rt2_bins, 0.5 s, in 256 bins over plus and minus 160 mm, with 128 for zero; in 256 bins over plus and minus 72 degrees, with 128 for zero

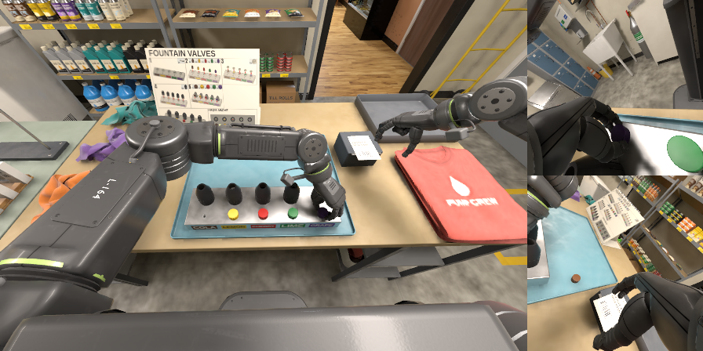R 487 -359 175, 0 0 -100, 83 56 0, 65, tips 12 0 104, 20 78 106, 6 78 105, -8 34 56, -18 33 50. L 352 -171 61, -1 0 -100, 68 73 -1, 19, tips 13 -25 104, 20 -57 105, 5 -55 105, -9 -36 48, -18 -35 43. Base. Head -1 53. Camera 127 -4 528, 60 -1 -80, -2 -100 0

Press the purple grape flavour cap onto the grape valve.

0 128 128 128 128 128 128 46 128 128 128 128 128 128 128 128 128 128 128 128 128 128 128 128 128 130 128 128 128 243 128 131 131 128 127 129 128 127 129 128 128 128 128 128 128 128 128 128 128 128
